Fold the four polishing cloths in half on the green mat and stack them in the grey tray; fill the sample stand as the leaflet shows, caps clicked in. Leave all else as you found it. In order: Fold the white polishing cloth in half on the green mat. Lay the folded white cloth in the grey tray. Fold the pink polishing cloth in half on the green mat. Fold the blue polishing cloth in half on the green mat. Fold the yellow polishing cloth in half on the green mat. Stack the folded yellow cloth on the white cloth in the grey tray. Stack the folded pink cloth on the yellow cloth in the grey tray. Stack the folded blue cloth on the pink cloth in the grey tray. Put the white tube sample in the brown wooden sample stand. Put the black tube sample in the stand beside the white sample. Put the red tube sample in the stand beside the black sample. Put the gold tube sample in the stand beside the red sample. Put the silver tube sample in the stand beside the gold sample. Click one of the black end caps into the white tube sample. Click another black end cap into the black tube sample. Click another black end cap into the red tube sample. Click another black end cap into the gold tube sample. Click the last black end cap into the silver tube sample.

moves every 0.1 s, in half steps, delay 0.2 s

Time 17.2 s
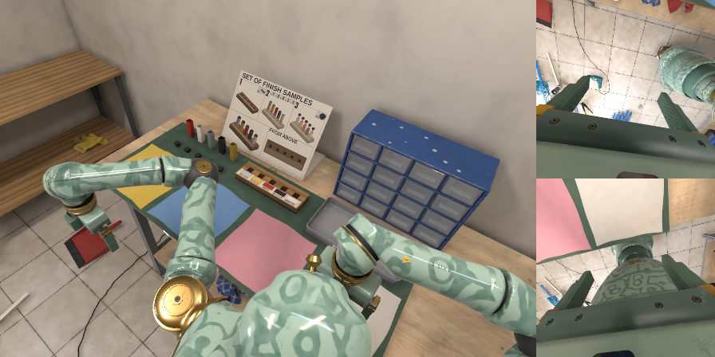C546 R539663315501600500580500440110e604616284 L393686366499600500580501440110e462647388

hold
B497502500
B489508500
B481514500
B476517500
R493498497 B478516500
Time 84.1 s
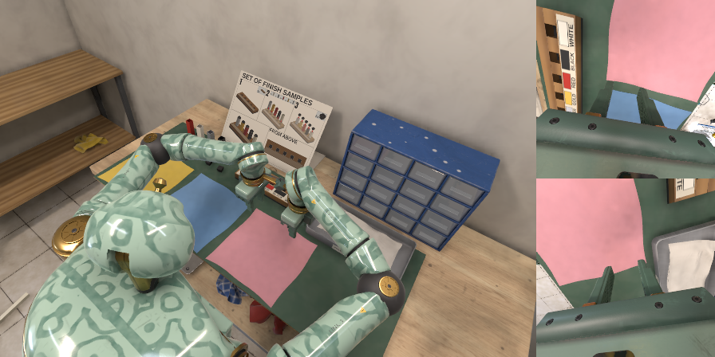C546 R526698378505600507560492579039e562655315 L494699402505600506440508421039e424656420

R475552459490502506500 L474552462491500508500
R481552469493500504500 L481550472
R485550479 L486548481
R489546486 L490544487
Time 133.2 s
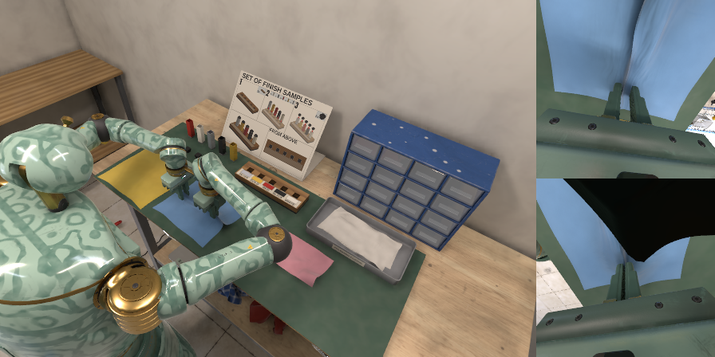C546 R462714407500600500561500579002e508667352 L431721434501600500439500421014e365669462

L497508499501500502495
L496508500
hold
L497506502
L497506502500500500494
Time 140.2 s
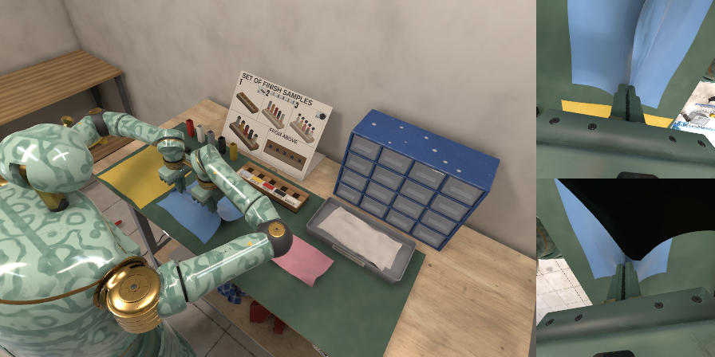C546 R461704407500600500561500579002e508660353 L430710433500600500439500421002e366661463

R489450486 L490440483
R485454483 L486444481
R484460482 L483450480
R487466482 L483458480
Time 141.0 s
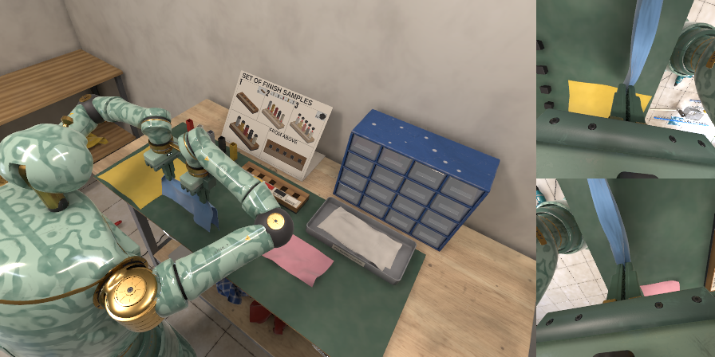C546 R457688401500600500561500579002e507650353 L426689426500600500439500421002e366650462

hold
hold
hold
hold
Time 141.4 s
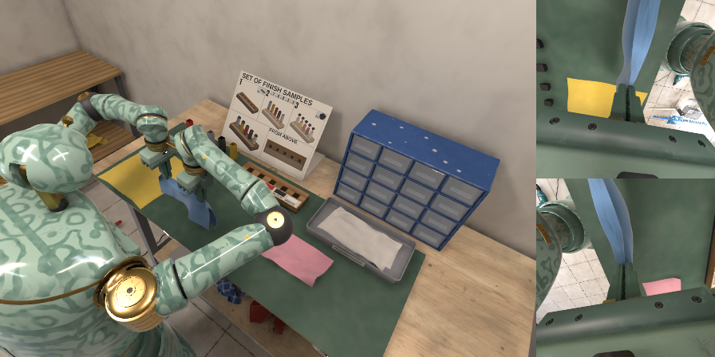C546 R456686400500600500561500579002e507649353 L425687425500600500439500421002e366649462

hold
hold
hold
hold
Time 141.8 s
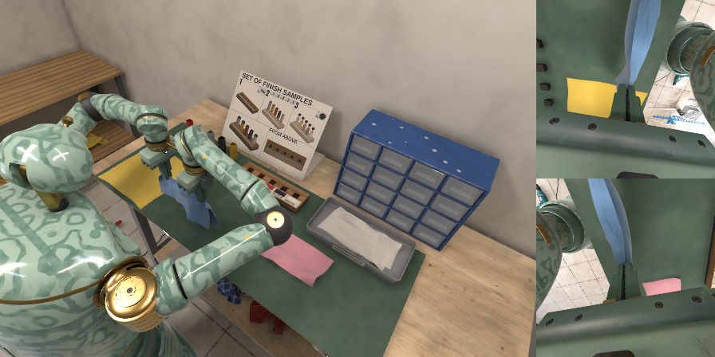C546 R456686400500600500561500579002e507649353 L425687425499600500439500421002e366649462

hold
hold
hold
hold
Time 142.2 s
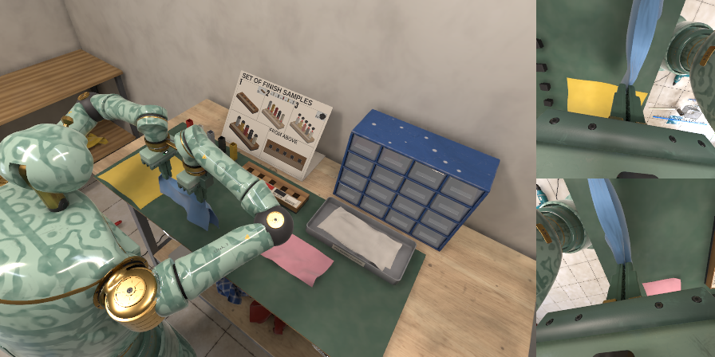C546 R456686400500600500561500579002e507649353 L425687425499600500439500421002e366649462

hold
hold
hold
hold
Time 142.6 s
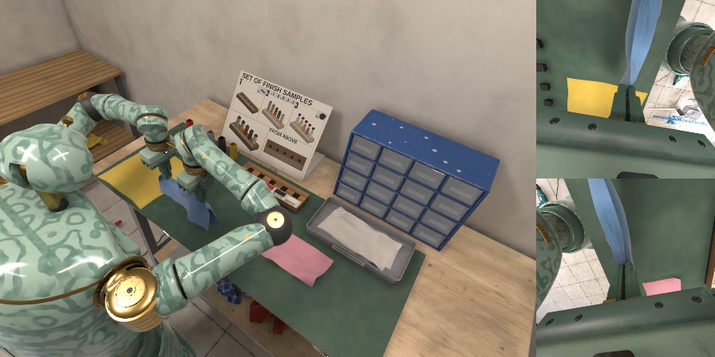C546 R456686400500600500561500579002e507649353 L425687425499600500439500421002e366649462

R500504500 L499504498
R500508500 L500508500
R501512502 L501512502
R502514503 L501512502
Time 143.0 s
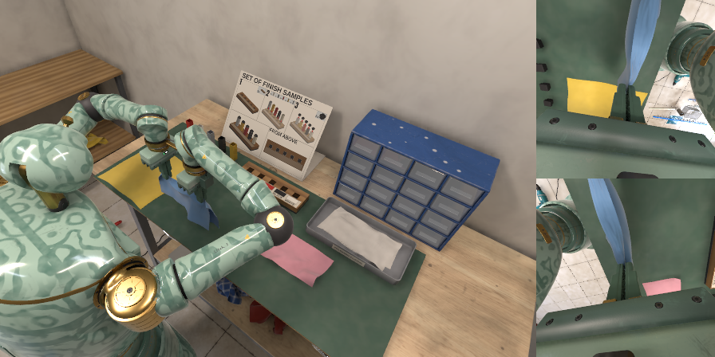C546 R456686400500600500561500579002e507650353 L425688425499600500439500421002e366649462

R504516502 L502514503
R505518504 L505516504
R507518507 L508518509
R510520513 L510518513
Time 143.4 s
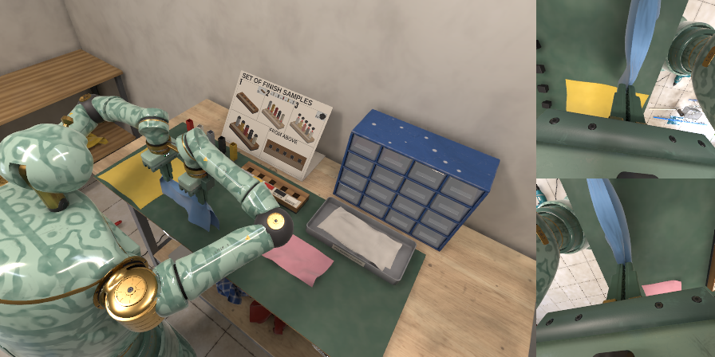C546 R457689401500600500561500579002e508652353 L425691426499600500439499421002e366651462

R514520519 L514518519
R519518523 L519518523
R522518529 L523518530
R525522534 L525520534
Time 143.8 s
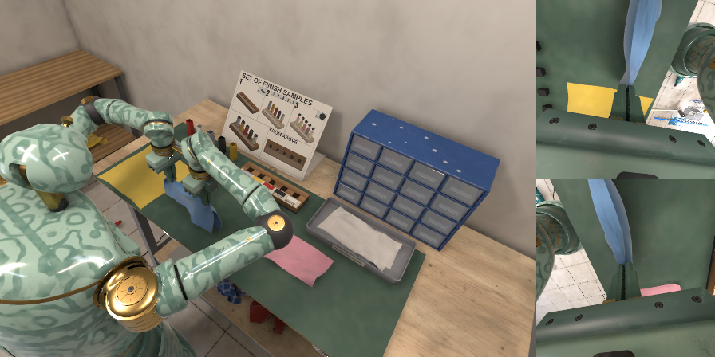C546 R459694404500600500561500579002e508654353 L428695429499600500439499421002e366653462

R526526535 L525524534
R527530533 L524530532
R526532531 L524532532
R524534532 L524532532
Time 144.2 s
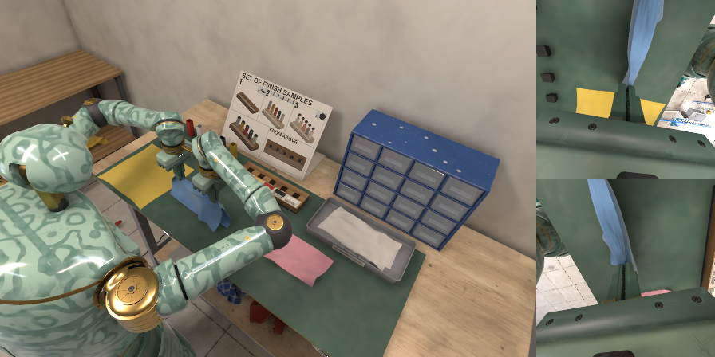C546 R465699412500600500561500579002e507657355 L433700436499600500439499421002e368655462

R524534532 L524534532
R524534532 L524532532
R523532530 L522530529
R522530529 L521530527
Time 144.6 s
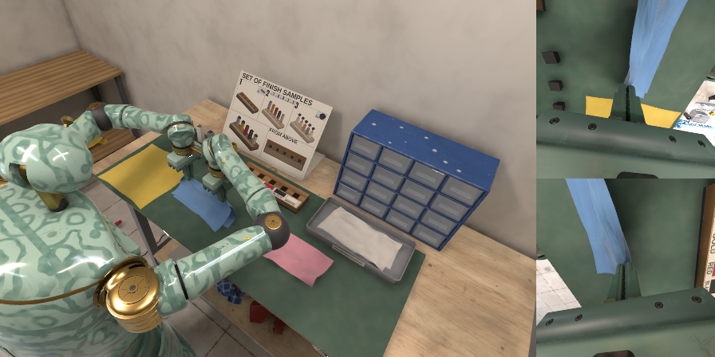C546 R471707419500600500561500579002e506660357 L439708444499600500439499421002e370659461

R520528525 L520528525
R518526522 L519524523
R516522518 L515522521
R513518518 L513520518
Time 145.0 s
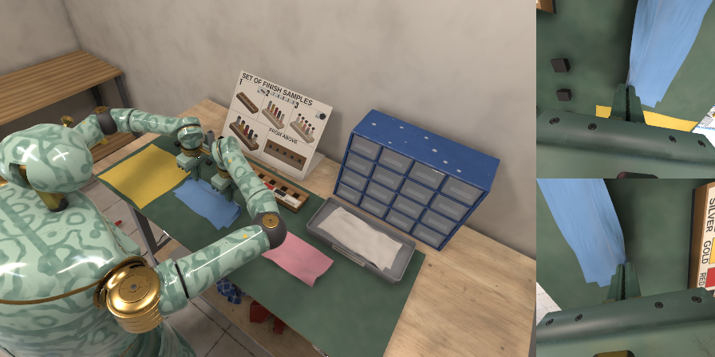C546 R474712424500600500561500579002e504663359 L443713449499600500439499421002e373662460

R512516516 L511516514
R510514513 L510512513
R508512509 L508510509
R505508509 L507510507
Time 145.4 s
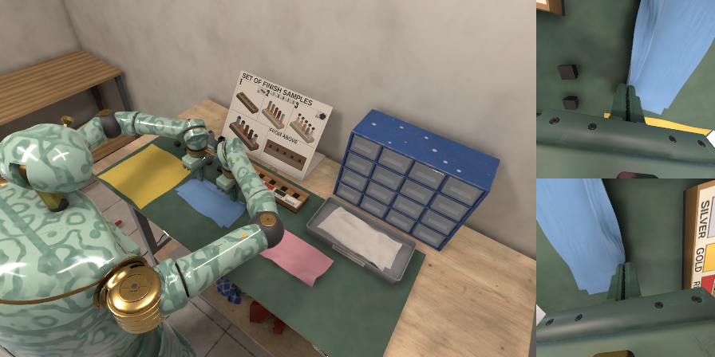C546 R477716428500600500561500579002e503665361 L446717452499600500439499421002e375664459

R504508507 L504508507
R503506505 L503506505
hold
R502500499
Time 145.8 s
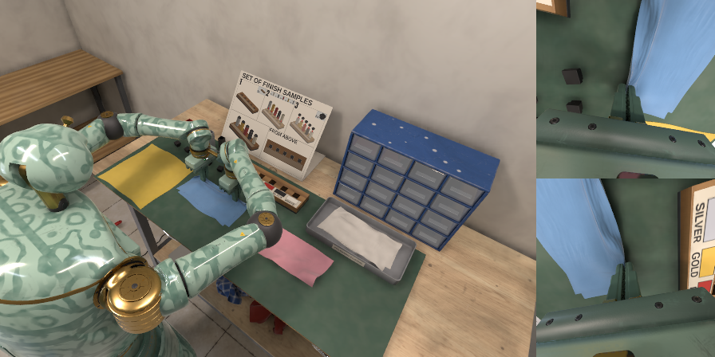C546 R479718430500600500561500579002e502666362 L447719454499600500439499421002e376665459

hold
hold
R501498502500500500514 L501498502500500500514
R502496503500500500524 L502496503500500500524
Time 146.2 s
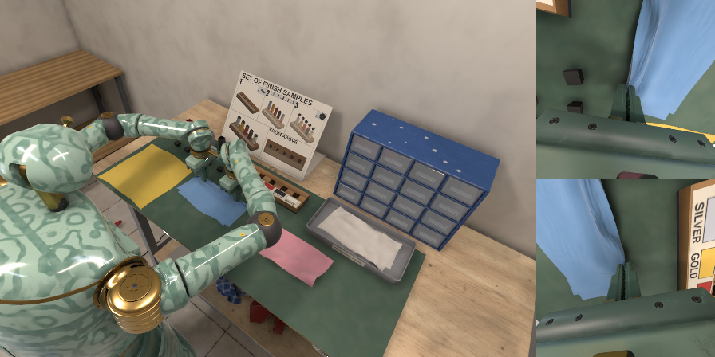C546 R479719430500600500561500579002e502666361 L447720454499600500439500421002e376665459

R502494503 L502494503
R501494502 L501494502
R500486500 L500488500
R497478499500500500509 L499478498500500500509
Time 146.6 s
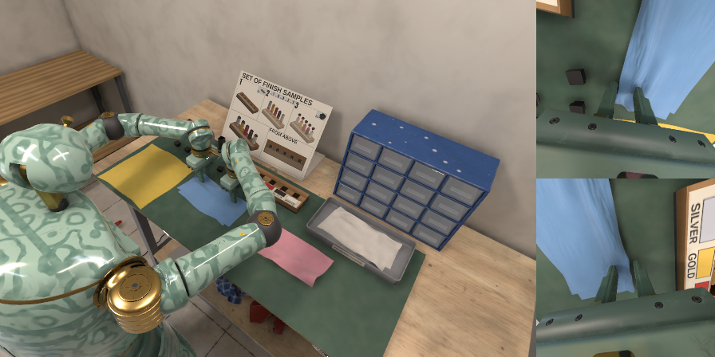C546 R480718431500600500561500579026e502665362 L448719455499600500439499421026e376664459

R495464496 L497464495
R492456491500500500514 L491456489500500500514
R485456479 L483458480
R477464470500500500506 L477466470500500500505
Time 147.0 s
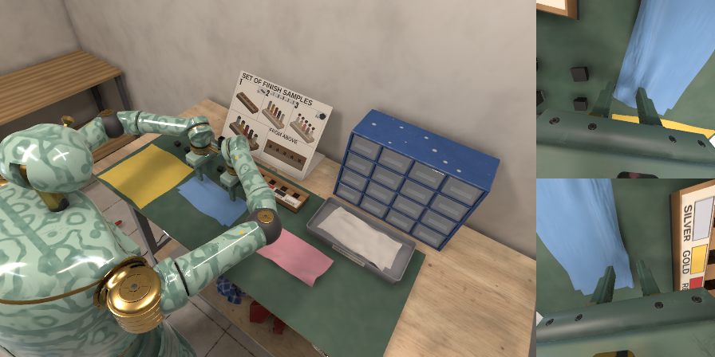C546 R479713430500600500561500579048e502661362 L448714455499600500439500421048e376660459

R478476471 L478476471
R484486477 L483486475
R492494486 L490494487
R497498495 L497498495500500500500
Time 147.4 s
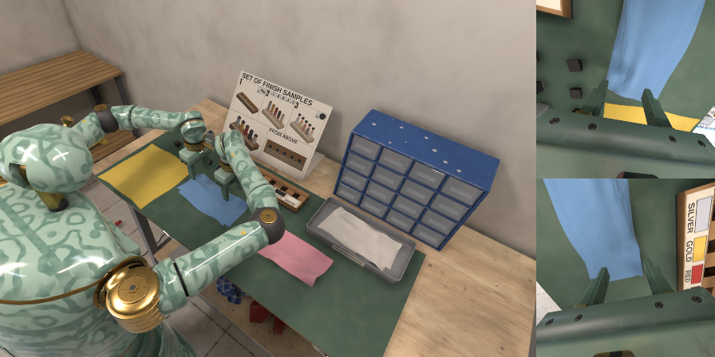C546 R475707425500600500561500579055e504659359 L443707449500600500439500421054e373658460

hold
hold
hold
hold
hold
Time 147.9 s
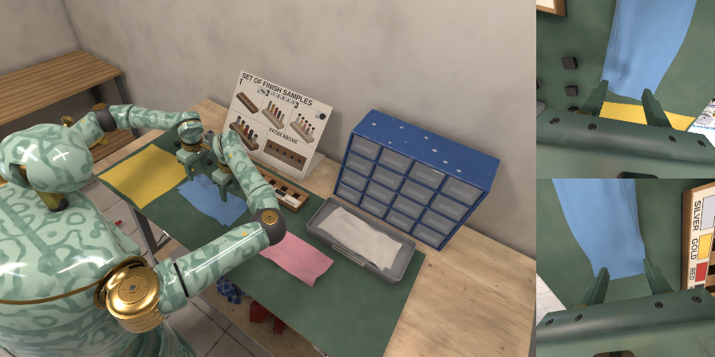C546 R475706424500600500561500579055e504659359 L443707448500600500439500421054e372658460

L501498497
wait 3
B500502500
B500509500
B500520500
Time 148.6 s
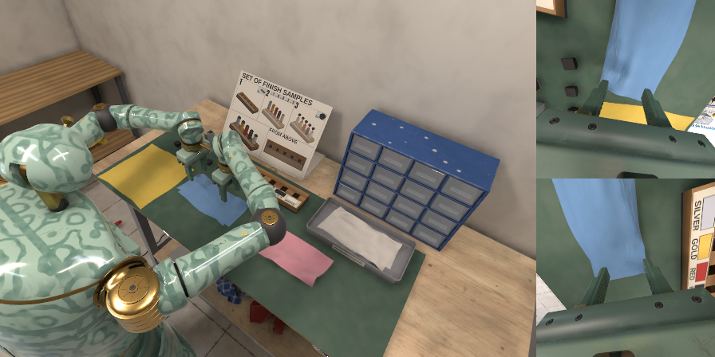C546 R474706424500600500561500579055e504659359 L443707448500600500439500421054e372658460

B499532500
B499542500
B499549500
B499555500
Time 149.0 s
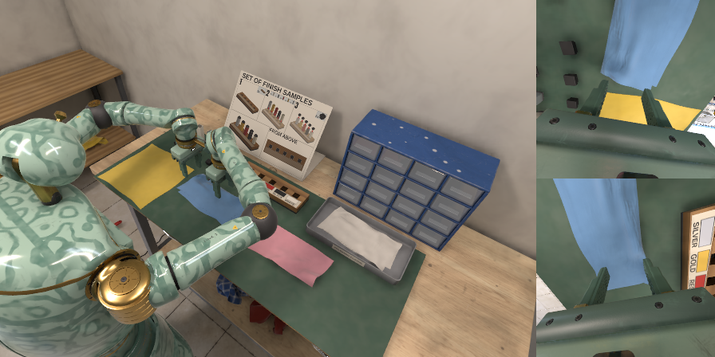C546 R465706431500600500561500579055e495659366 L433707455499600500439500421054e363658467

B498560501
B498562501
B499562501
B499560500
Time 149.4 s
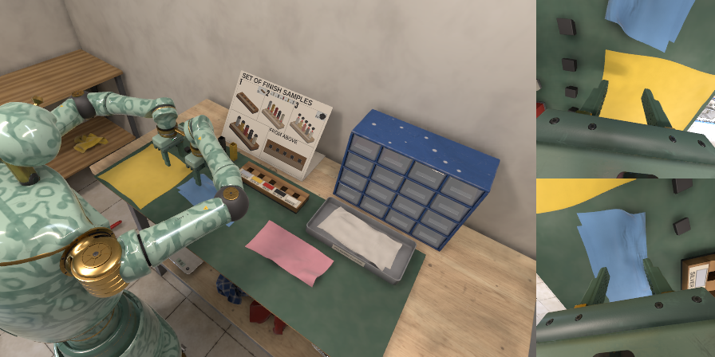C546 R445706446500600500561500579055e475659380 L413707469500600500439500421054e343658481

L502500499 B499556500
B499550500
B499542500
B499533500
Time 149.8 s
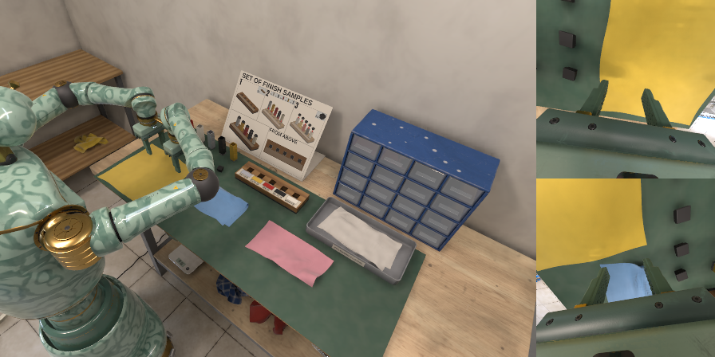C546 R426706460500600500561500579055e456659394 L394707484500600500439500421054e324658495

B499522501
B500511501
hold
hold
